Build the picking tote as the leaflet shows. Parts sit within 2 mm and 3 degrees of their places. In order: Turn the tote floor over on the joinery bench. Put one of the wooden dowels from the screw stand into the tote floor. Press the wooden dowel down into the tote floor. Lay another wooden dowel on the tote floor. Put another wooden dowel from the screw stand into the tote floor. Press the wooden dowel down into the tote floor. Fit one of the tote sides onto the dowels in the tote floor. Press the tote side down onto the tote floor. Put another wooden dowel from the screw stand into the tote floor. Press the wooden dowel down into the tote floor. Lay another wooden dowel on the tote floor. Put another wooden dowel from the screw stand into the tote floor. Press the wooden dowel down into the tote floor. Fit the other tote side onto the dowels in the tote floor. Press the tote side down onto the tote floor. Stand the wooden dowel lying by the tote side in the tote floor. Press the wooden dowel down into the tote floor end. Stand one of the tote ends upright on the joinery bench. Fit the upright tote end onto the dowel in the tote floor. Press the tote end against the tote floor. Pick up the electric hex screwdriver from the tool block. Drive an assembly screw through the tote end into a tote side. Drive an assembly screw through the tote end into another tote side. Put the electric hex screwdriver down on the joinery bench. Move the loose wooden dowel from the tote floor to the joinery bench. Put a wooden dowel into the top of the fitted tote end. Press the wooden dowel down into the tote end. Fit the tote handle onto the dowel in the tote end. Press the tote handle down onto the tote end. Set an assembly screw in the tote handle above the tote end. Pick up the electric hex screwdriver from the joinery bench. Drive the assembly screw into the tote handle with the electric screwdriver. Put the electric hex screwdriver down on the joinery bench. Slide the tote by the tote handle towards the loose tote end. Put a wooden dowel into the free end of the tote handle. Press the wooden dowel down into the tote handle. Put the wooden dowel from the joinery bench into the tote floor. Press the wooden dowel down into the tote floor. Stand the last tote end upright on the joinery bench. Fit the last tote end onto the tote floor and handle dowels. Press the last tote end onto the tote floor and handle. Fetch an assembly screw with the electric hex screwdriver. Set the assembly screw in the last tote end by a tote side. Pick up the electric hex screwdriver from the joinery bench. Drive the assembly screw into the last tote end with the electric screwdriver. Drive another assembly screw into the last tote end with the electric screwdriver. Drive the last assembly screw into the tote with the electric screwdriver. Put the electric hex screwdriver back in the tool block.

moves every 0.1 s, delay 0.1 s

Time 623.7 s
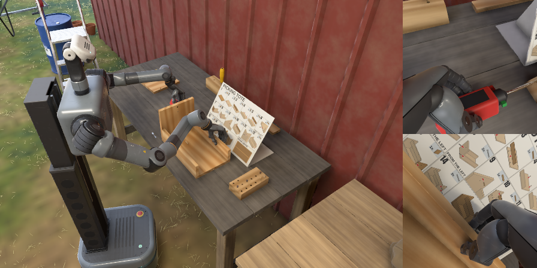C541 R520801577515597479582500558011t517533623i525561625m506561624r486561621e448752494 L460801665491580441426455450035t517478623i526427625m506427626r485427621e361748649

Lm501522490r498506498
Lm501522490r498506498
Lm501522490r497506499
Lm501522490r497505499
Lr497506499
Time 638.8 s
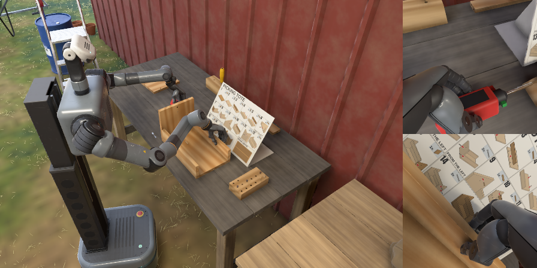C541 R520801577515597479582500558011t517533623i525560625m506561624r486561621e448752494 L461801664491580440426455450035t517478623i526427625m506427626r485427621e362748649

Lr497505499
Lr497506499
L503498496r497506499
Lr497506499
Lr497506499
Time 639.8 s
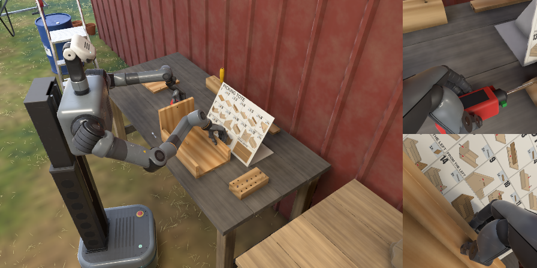C541 R520801577515597479582500558011t517533623i525560625m506561624r486561621e448752494 L461801664491580440426454450035t517478623i526427625m506427626r485427621e362748649

Lr497506499
L503499495r498506499
Lt505451477r498506499
Lr498506498
Lr498506498
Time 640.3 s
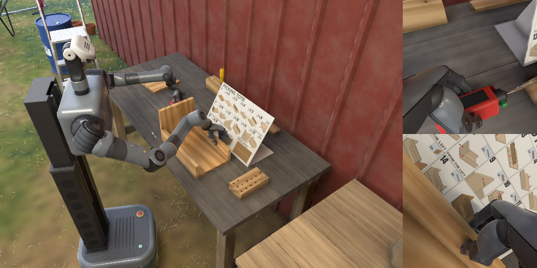C541 R520801577515596478582500558011t516533623i525560625m506561624r486561621e448752494 L461801664491580440426454450035t517478623i526427625m506427626r485427621e362748649

Lr498506498
Lr497506499
Lr497506499
Lr497506499
Lr497506499
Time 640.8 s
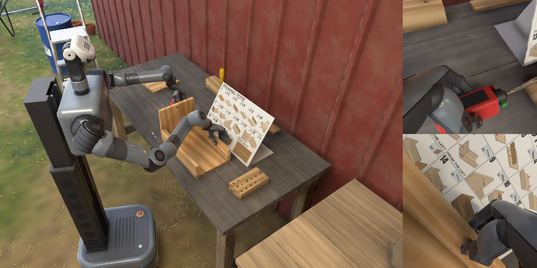C541 R520801577515596478582500558011t516533623i525560625m506561624r486561621e448752494 L461801664491580440426454450035t517478623i526427625m506427626r485427621e362748649

Lr497506499
Lr498506499
Lr498506498
L504498495r498506498
Lr498506498
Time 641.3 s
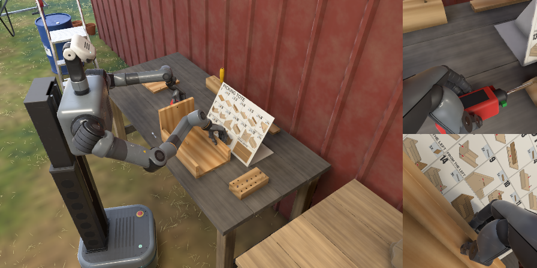C541 R520801577515596478582500558011t516533623i525560625m506561624r486561621e448752494 L461801664491580440426454450035t517478623i526427625m506427626r485428621e362748649

Lr497506499
Lr497506499
Lr497506499
Lr497506499
Lr497506499
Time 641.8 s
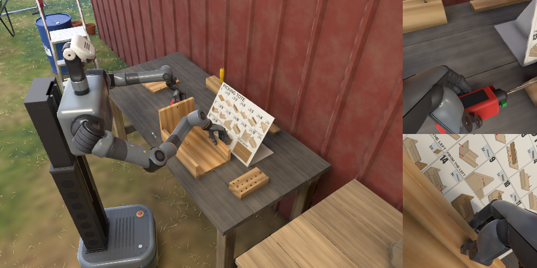C541 R520801577515596478582500558011t516533623i525560625m506561624r486561621e448752494 L461801664491580440426454450035t518478623i526426625m506427626r485427621e362748649

Lr498506498
Lt504452478r498506498
Lr498506498
Lr497506499
Lr497506499
Lr497506499
Lr497506498
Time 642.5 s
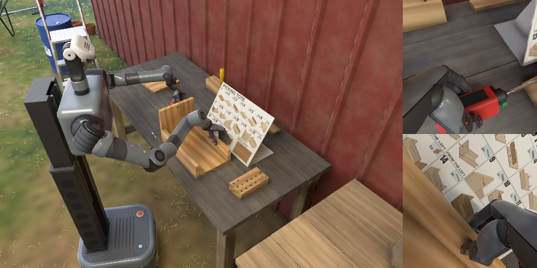C541 R520801577515596478582500558011t516533623i525560625m506561624r486561621e448752494 L461801663490579440426453451035t518478623i526426625m506427626r485427621e363748649

Lr498506498
Lr497506499
L504499495r497506499
Lm501524489r497506499
Lr498506498
Lr498506498
Lr498506498
Lr497506499
Lr497506499
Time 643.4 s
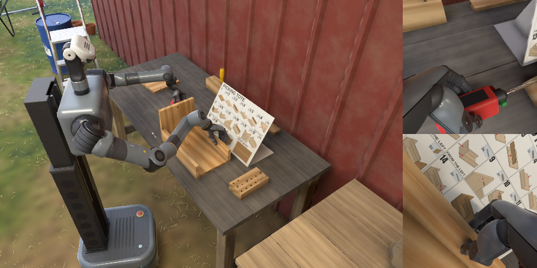C541 R520801577515596478582500557011t516533623i525560625m506561624r486561621e448752494 L461801663490579440426454451035t518478623i526426625m506427626r485427621e363748649

Lr497506499
L502498497r497506499
L500498499r498506498
L499499501t503452478r498506498
L499499503r498506499
L499499504501500498500r497506499
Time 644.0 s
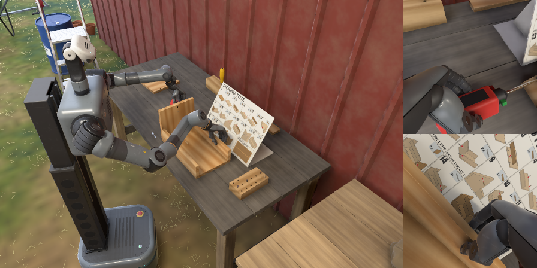C541 R520801577515597479582500558011t517533623i525560625m506561624r486561621e448752494 L461801664490579440426454451035t519478623i526426625m506427626r485428621e362748649

R497500504 L500499504499500500500r497506499
R497500503 L500500504499500501500r498506498
L500500503499500502500r498506498
L500499502498500502500r498506499
L501499503498500502500r497505499
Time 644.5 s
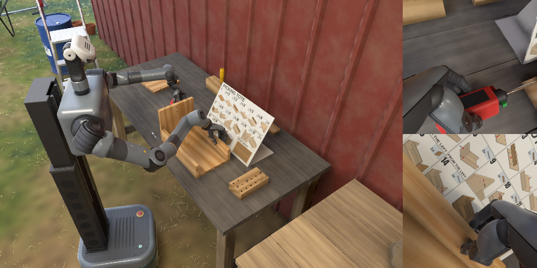C541 R519801577515597479581500558011t517533623i525560625m506561624r486561621e448752495 L461801665485575436429447454035t517478623i526427625m506427625r485428621e366747650

L501500503497500503500r497505499
R499500500 L501499502497500504500t504450477r497505499
L499499502t505449476r497505499
L498498503r497505499
L498498502r497505499
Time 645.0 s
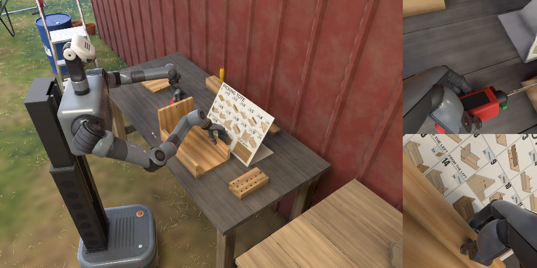C541 R519801578515597479581500558011t517533623i525560625m506561624r486561621e448752495 L461802666481571432433441456035t515480623i526429624m506428625r485428620e371747651

L498499502t508448476r497505499
L497499503i498530488r497505499
L498499503r497505499
L498499503r497505499
L498499502r497505499
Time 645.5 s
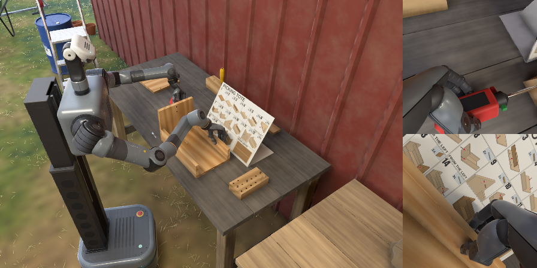C541 R519801578515597479581500558011t517533623i525560625m506561624r486561621e448752495 L460802667482571432432441456035t513480623i526429624m506428625r485427620e370746651

Lt510448476r497505499
Lr497505500
Lt510448475r497505500
Lr497505500
Lr497505499
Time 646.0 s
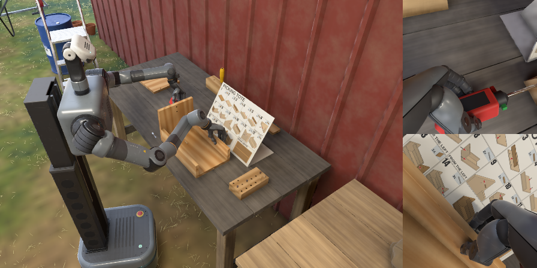C541 R519801578515597479581500558011t517533623i525560625m506561624r486561621e448752495 L459801668482571432432441456035t515480623i526429624m506428625r485427621e370746651

Lt510448475r497506499
Lr497505499
Li497531488m500522491r497505499
L500499499r497505499
Lr497505499
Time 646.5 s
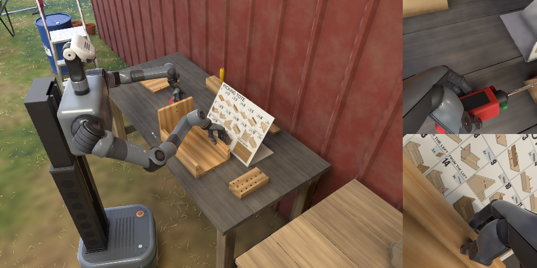C541 R519801578515597479581500558011t517533623i525560625m506561624r486561621e448752495 L460802668482571432432441456035t516480623i526429624m506429624r485428620e370746651

Lr497504499
Lr497504500
Lr497504500
L496498503502500497500r497504500
L489498508506500491500r497505499
L484497512510500486500t509447475r497505499
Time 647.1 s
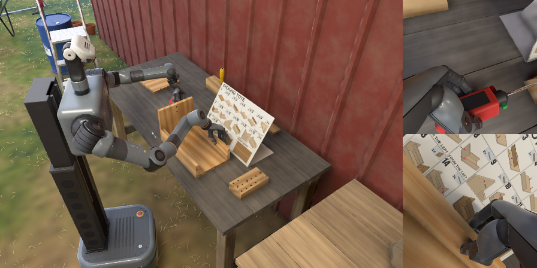C541 R519801578515597479581500558011t517533623i525560625m506561624r486561621e448752495 L459802668483573433431443456035t516480624i526429624m506429625r485428621e368746651

L483497513511499485500r497505499e461499493
L484497512510499485500i497531487r497505499
L484497512510500485500r497504499
L483497512511500485500r497504499
L482498512511499485500r497504500
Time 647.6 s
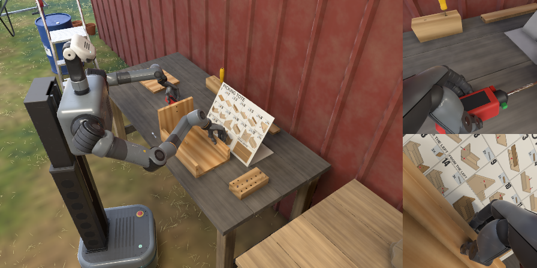C541 R519801578515597479581500558011t517533623i525560625m506561624r486561621e448752495 L451801676505586449420473447035t516481624i526429624m506429624r485428620e349747646

L483500512510499486500r497504500
L486503511509500487500r497504500
L489507508507500490500r497505499
L493512505504500494500t509447474r497505499
L496515502502500497500r497505499
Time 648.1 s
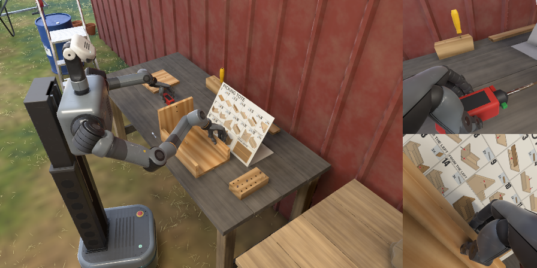C541 R519801578515597479581500558011t517533623i525560625m506561624r486561621e448752495 L443802682527590466417504444035t516481624i526429624m506429624r485428621e336751636

L499517500r497504499
L500516500r497504499
L500511500r497504500
L500506499r497504500
Lr497504500
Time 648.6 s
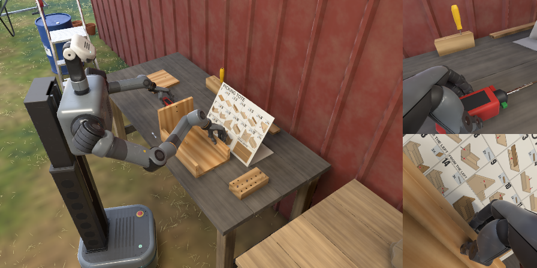C541 R519801578515597479581500558011t517533623i525560625m506561624r486561621e448752495 L443811683530590468417507444035t517481624i526429624m506429624r485429620e337754634

Lm500521491r498505499
Lr498505499
Lr498505499
L499500500t504470492i499517496m501511497r499502500
Lt499500500i500501500m500501500r500500501
Ri497469484m500484492r500490495 Lt500501500i500499500m500499500r500499500
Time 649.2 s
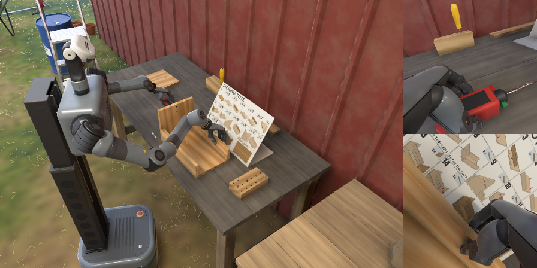C541 R519801578515597479581500558011t517533623i525560625m506561624r486561621e448752495 L443811683530590468417507444035t518481624i526429624m506429625r485429621e337754634

Lt500501500i500499500m500499500r500498500
Lt500501500i500498500m500498500r500497500
L500500499t500502500i500498500m500498500r500497500
Lt499507499i501492500m500492499r499492500
Lt499510499i501486500m500487499r499487500
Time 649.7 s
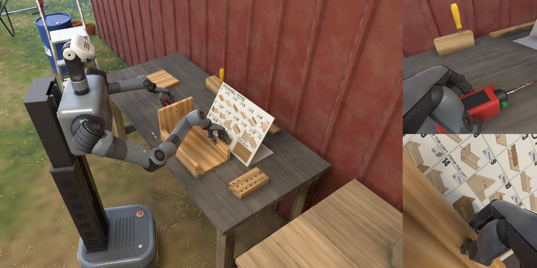C541 R519801578515597479581500558011t517533623i525560625m506561624r486561620e448752495 L443812683529590468417507444042t518484624i526425625m506426625r485426621e337754633

Lt499509500i501487500m500488500r499488500
Lt500505500i501494500m500494500r499493500
Lt500501500i500501500m500498500r500498500
Li500502500
L500495500i500501500
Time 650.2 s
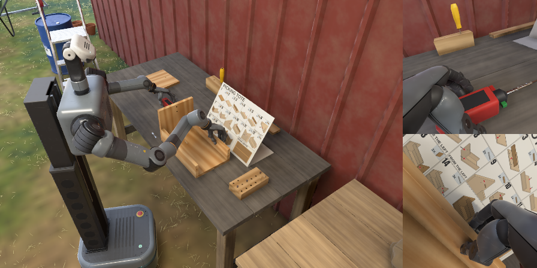C541 R519801578515597479581500558011t517533623i525560625m506561624r486561620e448752495 L443812683530590468417507444064t517494623i527413625m506413625r484413621e337754633

L500487500
Rr500491496 L500479500
L500475500
L500472500
L500472500
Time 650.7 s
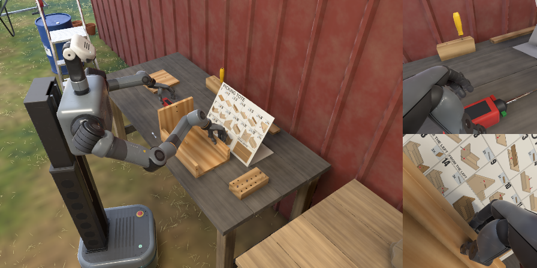C541 R519801578515597479581500558011t517533623i525560625m506561624r486561620e448752495 L443802683530590468418507444064t517494623i527413625m506413624r484413621e335752634

L500478500
hold
L500498500
hold
hold
hold
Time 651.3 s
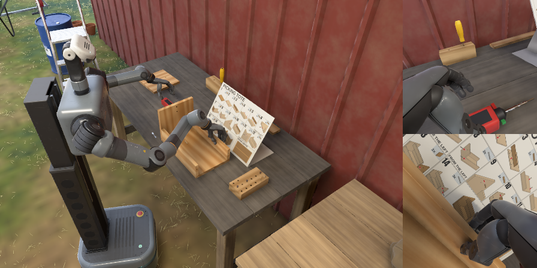C541 R519801578515597479581500558011t517533623i525560625m506561624r486561620e448752495 L443795683529590468417507444064t517494623i527413625m506413624r484413621e334749636

Rt507538481i498476489m500488494r500493497
R499498500t502514496i499491497m500496498r500498499
R497488503t500499500i500501500m500501500r500501500
R496477505t500499500i500501500m500501500r500501500
R494468508t500499500i500502500m500502500r500502500
R495470506t500499499i500502500m500502500r500503500
R497483504t500494500i500505500m500505500r499506500
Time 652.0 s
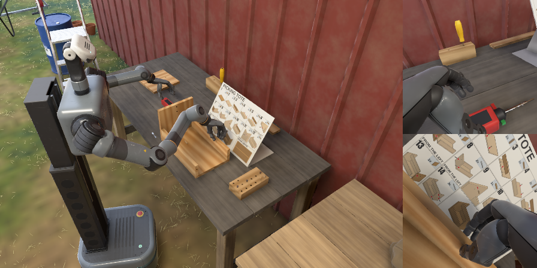C541 R517793579515597479582500558016t517530624i525562625m506563624r486562620e449750495 L443795683529590468417507444064t517494623i527413625m506413624r484413621e334749636

R500495501t500490500i501510500m500511500r499511500
Rt500488500i501512500m500513500r499514501
Rt500492500m500509500r499509501
Rm500503500r500503500
Rr500499500
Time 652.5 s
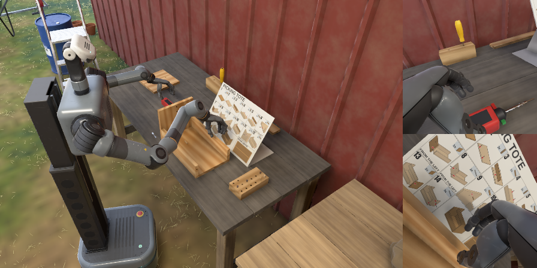C541 R517788581515597479582500558041t517519624i526575625m506576624r485577621e449749496 L443795683529590468417507444064t517494623i527413625m506413624r484413621e334749636

hold
R500497500e503495498 L500497500
R500491500e503489498 L500490500e499490501
R500484499e501484499 L500484499e499483501
R499479499e500481500 L500479499e499480500
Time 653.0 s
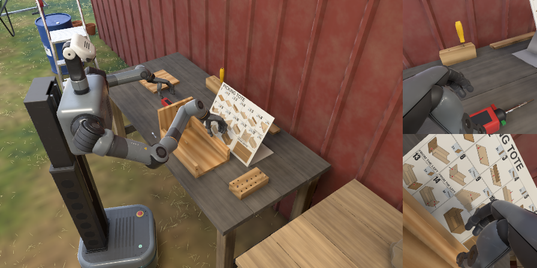C541 R517786581515597479582500558043t516517624i526576625m506576624r485576621e450747495 L443793683529590467417507444064t517494623i527413625m506413624r484413621e333748636

R499475499e500479500 L500474500e499479500
R500475500e501478500 L500474500e499478500
R500478500e500479500 L500478500e499479500
R500481500e500480500 L500481500e500480500
R500482500e500480500 L500482500e500480500
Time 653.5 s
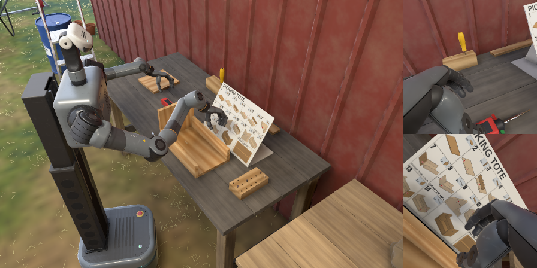C541 R517772580515597479582500558043t516517624i526576625m506576624r485576621e450733495 L443779683530590468417507444064t517494623i527413625m506413624r484413621e333734636

R500481500e500480500 L500481500e500480500
R500480500e500480500 L500480500e500480499
R500479500e500480500 L500479500e500480499
R500480500e500480500 L500480500e500480499
R500480500e500480500 L500480500e499479500
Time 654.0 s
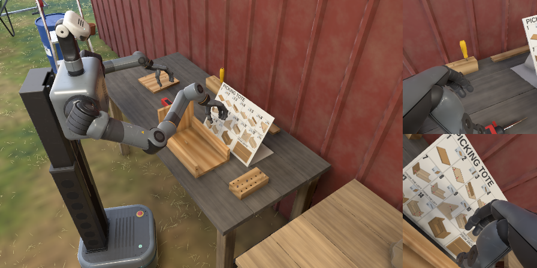C541 R517762581515597479582500558043t516517624i526576625m506576624r485576621e450722495 L443768683530590468417507444064t517494623i527413625m506413624r484413621e333723636

R500480500e500480500 L500480500e499480500
R500481500e500481500 L499481499e499481499
R500481499e499481500 L500481500e500481499
R500483499e499481500 L500483500e501481499
R499489500e499484500 L500489500e501484499
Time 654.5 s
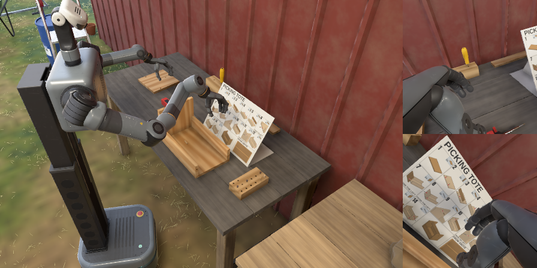C541 R517752580515597479582500558043t516517624i526576625m506576624r485576621e450714495 L443759683530590468417507444064t517494623i527413625m506413624r484413621e333714636

hold
L500499500
hold
hold
L500499499
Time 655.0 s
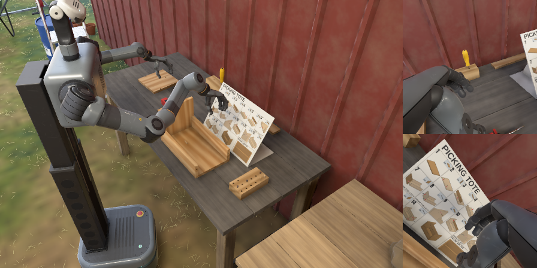C541 R517749581515597479582500558043t516517624i526576625m506576624r485576621e450710495 L443756683529590468417507444064t517494623i527413625m506413624r484413621e333710636

hold
B500500506
B500500516
B500500530
R499499502 L498500501 B500500542
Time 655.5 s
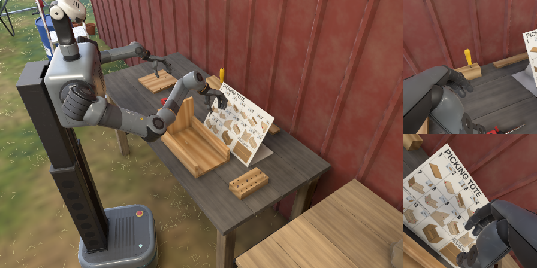C541 R515749585516597480580500560043t516517624i526576625m506576624r485576621e451710497 L439756685530590469419507442064t517494623i527413625m506413624r484413621e332710635

B500500551
L498500501 B500500559
L499499501 B500500566
R500500500 L499499500 B500500571
B500500575
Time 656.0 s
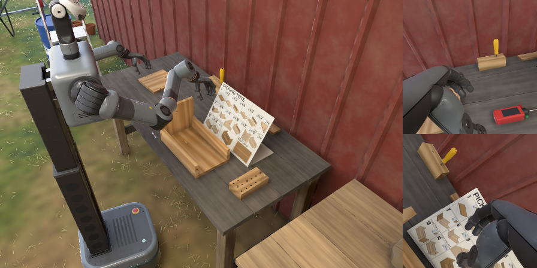C541 R500749617520597483565500576043t516517624i526576625m506576624r485576621e456709515 L403756698536590476433507426064t517494623i527413625m506413624r484413621e311710627

R499499501 B500500578
B500500578
B500500577
R500500499 B500500574
B500500569
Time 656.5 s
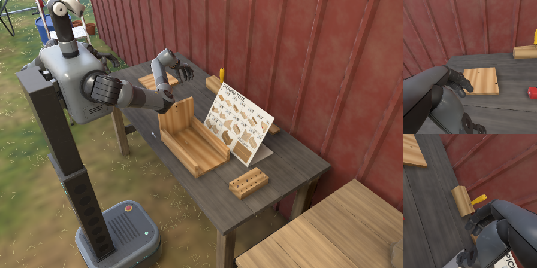C541 R469749653524597489541500591043t516517624i526576625m506576624r485576621e456709543 L353756702542590487458507410064t517494623i527413625m506413624r484413621e286710608

B500500561
B500500553
R501500499 B500500544
R502500499 B500500533
L502499500 B500500522
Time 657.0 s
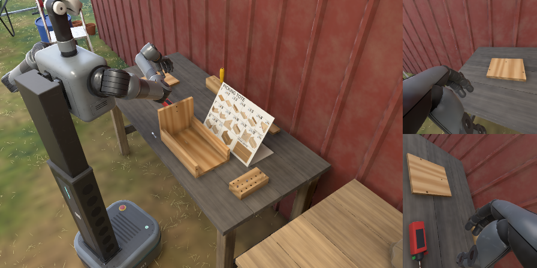C541 R442749672526597495521500598043t516517624i526576625m506576624r485576621e451709563 L318756696544590496477507403064t517494623i527413625m506413624r484413621e271710589

R502500499 B500500510
R502500499 L503500500
L502500500
hold
hold
